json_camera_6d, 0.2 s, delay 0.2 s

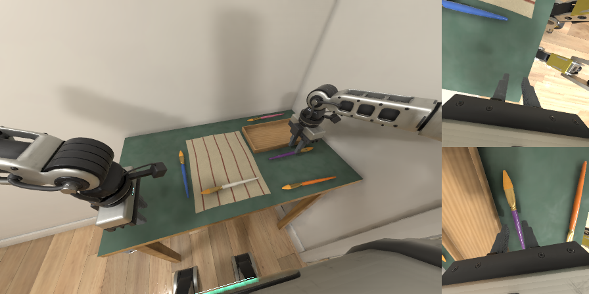R 289 -2 576, 0 67 74, 29 71 -64, 28. L -199 164 368, 0 67 74, 27 72 -64, 28. Base. Head -12 48. Camera 470, 0 -67 -74
{"right": {"position": [0.289, -0.002, 0.576], "rotation": [0.957, -0.215, 0.195, 0.290, 0.710, -0.642], "gripper": 0.028}, "left": {"position": [-0.199, 0.164, 0.368], "rotation": [0.963, -0.199, 0.181, 0.269, 0.717, -0.644], "gripper": 0.028}, "base": [0.000, 0.000, 0.000], "head": [-0.209, 0.839]}

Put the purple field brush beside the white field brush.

{"right": {"position": [0.288, 0.018, 0.596], "rotation": [0.958, -0.214, 0.189, 0.286, 0.716, -0.637], "gripper": 0.028}, "left": {"position": [-0.199, 0.164, 0.368], "rotation": [0.963, -0.200, 0.181, 0.269, 0.717, -0.643], "gripper": 0.028}, "base": [0.000, 0.000, 0.000], "head": [-0.208, 0.838]}
